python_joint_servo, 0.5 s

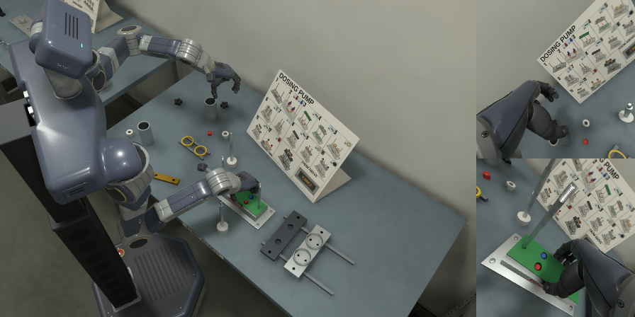R joints 54 -6 -51 112 11 -73 -28, 427 -160 917, 2 -3 -100, 93 37 1, 53, tips 16 12 125, 20 80 126, 4 80 126, -12 76 121, -28 75 109. L joints 41 77 -77 106 49 -87 57, 518 138 1114, -1 0 -100, -100 2 1, 62, tips 15 -8 125, 24 -85 125, 7 -85 125, -10 -41 66, -22 -39 59. Torso joints 689. Base. Camera 65 -837 2123, 28 54 -79, 89 -46 0
right.servo_j([0.948, -0.104, -0.884, 1.949, 0.187, -1.279, -0.484])
right.gripper.move(0.053)
right.move_thumb(0.016, 0.012, 0.125)
right.move_index(0.020, 0.080, 0.126)
right.move_middle(0.004, 0.080, 0.126)
right.move_ring(-0.012, 0.076, 0.121)
right.move_little(-0.028, 0.075, 0.109)
left.servo_j([0.719, 1.336, -1.337, 1.853, 0.849, -1.520, 0.999])
left.gripper.move(0.062)
left.move_thumb(0.015, -0.008, 0.125)
left.move_index(0.024, -0.085, 0.125)
left.move_middle(0.007, -0.085, 0.125)
left.move_ring(-0.010, -0.041, 0.066)
left.move_little(-0.022, -0.039, 0.059)
torso.move(0.689)
base.move(0.000, 0.000, 0.000)

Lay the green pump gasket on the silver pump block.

right.servo_j([0.948, -0.109, -0.881, 1.946, 0.184, -1.272, -0.489])
right.gripper.move(0.060)
right.move_thumb(0.016, 0.007, 0.125)
right.move_index(0.021, 0.084, 0.126)
right.move_middle(0.005, 0.083, 0.126)
right.move_ring(-0.012, 0.080, 0.121)
right.move_little(-0.028, 0.079, 0.109)
left.gripper.move(0.061)
